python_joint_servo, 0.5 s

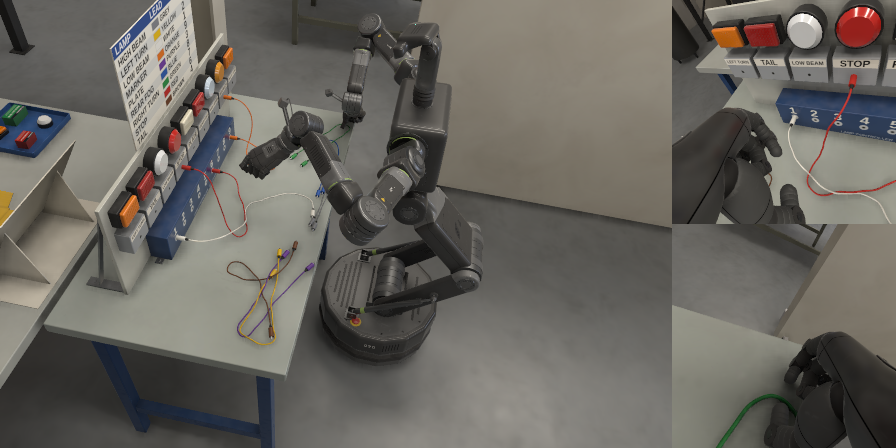R joints 109 52 -137 141 -113 100 18, 278 -324 2, 20 -5 -98, -23 -97 0, 12, tips 17 28 107, 18 66 108, 6 44 75, -10 40 66, -21 39 60. L joints 139 75 -108 124 -103 87 -86, 431 333 278, 23 -26 -94, -76 -65 0, 18, tips 17 -24 106, 17 -70 108, 7 -44 74, -10 -40 66, -21 -39 60. Torso joints 280. Base. Camera 57 1428 1299, 8 -68 -73, -98 -20 8
right.servo_j([1.896, 0.899, -2.392, 2.457, -1.964, 1.741, 0.322])
right.gripper.move(0.012)
right.move_thumb(0.017, 0.028, 0.107)
right.move_index(0.018, 0.066, 0.108)
right.move_middle(0.006, 0.044, 0.075)
right.move_ring(-0.010, 0.040, 0.066)
right.move_little(-0.021, 0.039, 0.060)
left.servo_j([2.429, 1.317, -1.893, 2.163, -1.797, 1.512, -1.509])
left.gripper.move(0.018)
left.move_thumb(0.017, -0.024, 0.106)
left.move_index(0.017, -0.070, 0.108)
left.move_middle(0.007, -0.044, 0.074)
left.move_ring(-0.010, -0.040, 0.066)
left.move_little(-0.021, -0.039, 0.060)
torso.move(0.280)
base.move(0.000, 0.000, 0.000)

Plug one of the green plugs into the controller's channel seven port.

right.servo_j([2.008, 0.819, -2.286, 2.462, -1.915, 1.766, 0.151])
right.gripper.move(0.011)
right.move_thumb(0.018, 0.028, 0.106)
right.move_index(0.017, 0.067, 0.108)
right.move_middle(0.006, 0.044, 0.074)
right.move_little(-0.021, 0.039, 0.059)
left.gripper.move(0.019)
left.move_thumb(0.017, -0.023, 0.106)
left.move_index(0.016, -0.071, 0.108)
